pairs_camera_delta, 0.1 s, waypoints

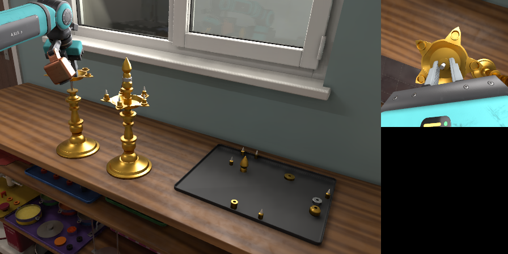R -418 -188 1101, -7 65 75, 100 3 6, 25. Base. Camera 622, 6 -90 -42

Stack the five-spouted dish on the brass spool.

position x=-2 y=+37 z=+16 rotation rx=-0.4 ry=-0.4 rz=-0.2 grip=-25 | base forward=+0 left=+0 turn_left=+0.0
